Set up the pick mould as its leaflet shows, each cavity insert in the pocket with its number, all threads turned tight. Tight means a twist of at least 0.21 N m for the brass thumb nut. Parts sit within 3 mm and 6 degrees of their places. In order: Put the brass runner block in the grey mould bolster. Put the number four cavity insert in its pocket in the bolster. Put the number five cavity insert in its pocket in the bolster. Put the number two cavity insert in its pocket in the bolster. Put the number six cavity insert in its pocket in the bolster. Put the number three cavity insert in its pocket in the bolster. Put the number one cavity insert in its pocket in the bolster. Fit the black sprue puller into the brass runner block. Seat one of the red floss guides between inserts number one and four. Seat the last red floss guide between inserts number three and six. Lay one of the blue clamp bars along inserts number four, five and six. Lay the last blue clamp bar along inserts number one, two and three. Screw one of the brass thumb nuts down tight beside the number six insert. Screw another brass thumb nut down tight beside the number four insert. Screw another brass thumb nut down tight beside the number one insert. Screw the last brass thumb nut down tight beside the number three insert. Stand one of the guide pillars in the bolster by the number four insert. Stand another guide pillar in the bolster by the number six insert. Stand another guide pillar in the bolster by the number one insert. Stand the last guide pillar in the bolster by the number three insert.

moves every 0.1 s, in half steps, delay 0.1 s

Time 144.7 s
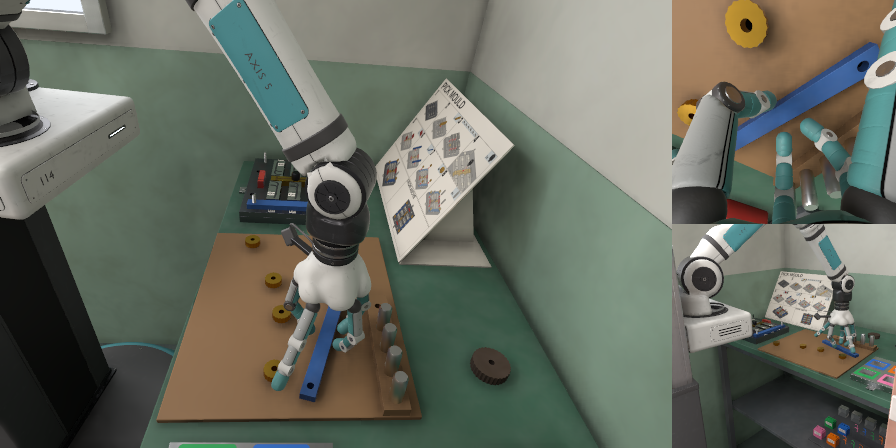C535 R504618353500600500597500477036t500474647i611464631m515521646r485521646l389464630e440479374

R497510500
hold
hold
hold
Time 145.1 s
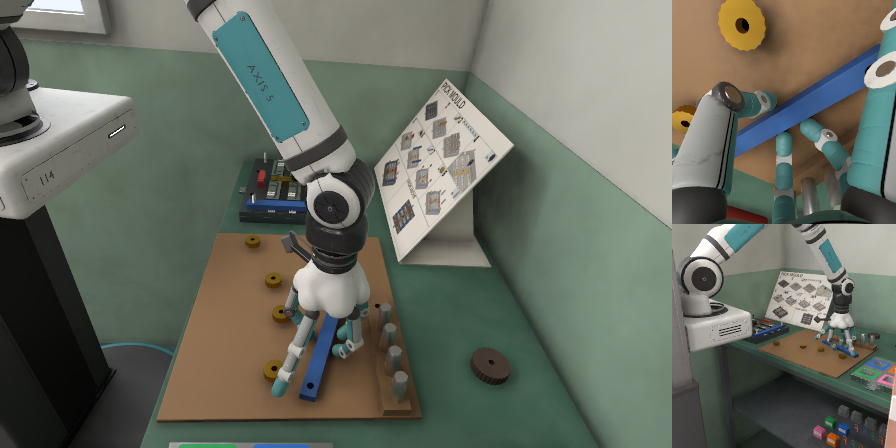C535 R504620353500600500597500477036t500475646i611464631m515521646r485521646l389464630e441481373

Rt500503500i502499498m499498500r501498500l499500499
Rt500507500m497495500r503495500
Rt500510500m495492500r505492500
Rt500510500m494491500r507491500
Rt500508496i499500501m496494497r504494497l499500499
Rt500516489i496501504m492489491r508489491l502500501
